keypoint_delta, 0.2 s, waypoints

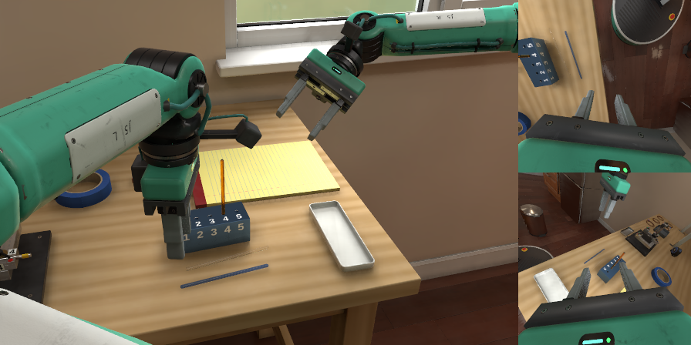R 68 376 775, -58 49 -64, -80 -47 37, 55. L -100 414 514, 0 100 -1, -5 -1 -100, 40. Camera 582, 0 52 85, 100 -1 0

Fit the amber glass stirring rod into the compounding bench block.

R500518491475476494484481515 L503514505504500501495499501
